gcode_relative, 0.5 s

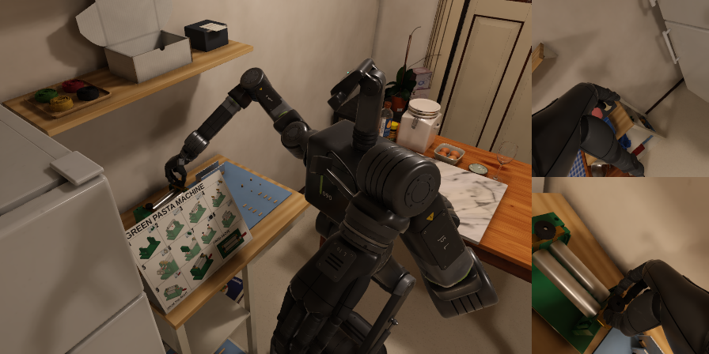R 260 -653 146, -1 0 -100, 55 -84 0, 24, tips 22 26 125, 20 68 126, -1 62 126, -10 41 62, -22 41 56. L 514 322 622, 0 0 -100, -100 0 0, 96, tips 15 12 123, 21 -106 124, 4 -106 125, -13 -107 122, -28 -104 102. Base. Camera 746 514 1090, -50 -62 -61, -77 63 -2

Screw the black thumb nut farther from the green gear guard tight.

T1 G91 G1 X0.0 Y0.0 Z0.0 A0.0 B0.0 C0.0 S18.4
T1 M100 (thumb) -12.7 6.6 -1.0
T1 M100 (index) 10.8 -11.4 -0.8
T1 M100 (middle) 13.2 2.6 -0.9
